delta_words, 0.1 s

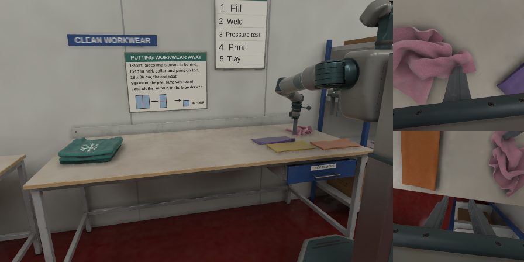R 965 313 1661, 0 100 0, -21 0 98, 49. L 732 467 1751, 1 100 1, -47 1 -88, 0. Base. Camera 1285, 0 24 97, 100 2 0

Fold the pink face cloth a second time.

R right 0 L left 8 down 2 near 5 tipaway 0 open 2 B500500500
